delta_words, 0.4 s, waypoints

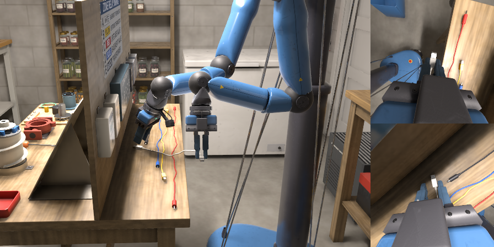R -161 551 1319, -37 91 18, 44 0 90, 29. L 53 515 1100, 2 93 -35, -100 0 -4, 14. Base. Camera 601, 0 35 94, 100 -1 0

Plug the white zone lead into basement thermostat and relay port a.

R down 34 away 5 ccw 3 tipright 1 L right 0 close 14 B500500500
